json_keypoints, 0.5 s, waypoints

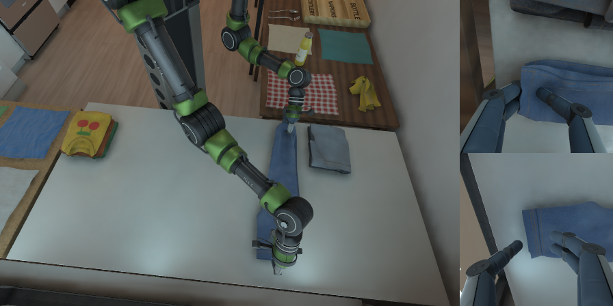R 691 -337 73, -2 5 -100, -58 81 5, 44, tips 0 -31 145, 12 30 147, -12 30 147. L 445 118 18, 6 -9 -99, 59 -80 11, 0, tips 0 8 141, 12 -9 144, -12 -9 145. Base. Camera 609 -499 838, -29 38 -88, 76 65 3
{"right": {"points": [693.2, -342.4, 192.4, 709.2, -362.8, 71.0, 672.2, -311.2, 74.1], "thumb": [0.0, -30.8, 145.5], "index": [11.5, 29.8, 146.8], "middle": [-11.5, 30.0, 146.8]}, "left": {"points": [437.6, 129.3, 137.3, 451.3, 110.2, 19.2, 439.5, 126.2, 16.9], "thumb": [0.0, 7.6, 141.2], "index": [11.5, -9.1, 144.3], "middle": [-11.5, -9.4, 144.6]}, "base": [0.0, 0.0, 0.000]}

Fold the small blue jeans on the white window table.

{"right": {"points": [693.4, -342.6, 192.2, 709.3, -363.0, 70.8, 672.4, -311.4, 73.9], "thumb": [0.0, -31.0, 145.4], "index": [11.5, 30.0, 146.7], "middle": [-11.5, 30.2, 146.8]}, "left": {"points": [441.4, 123.6, 164.6, 456.1, 103.3, 46.8, 444.4, 119.3, 44.3], "thumb": [0.0, 0.6, 139.2], "index": [11.5, -1.2, 141.5], "middle": [-11.5, -1.6, 141.5]}, "base": [-0.2, -0.1, 0.000]}
